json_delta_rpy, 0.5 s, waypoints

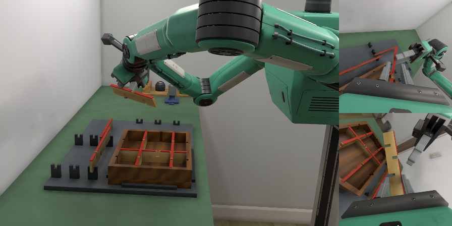R 609 -52 218, 23 87 -44, 36 35 87, 35. L 600 12 262, 26 -77 -58, -63 -59 50, 28. Base. Camera 476 1137 510, -1 -96 -29, -100 0 4

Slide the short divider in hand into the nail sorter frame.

{"right": {"position": {"x": -0.1, "y": -0.1, "z": 0.2}, "rotation": {"roll": 0.1, "pitch": 0.0, "yaw": 0.0}, "grip": 0.24}, "left": {"position": {"x": -7.1, "y": -17.9, "z": -33.0}, "rotation": {"roll": 0.7, "pitch": 0.0, "yaw": 0.5}}}
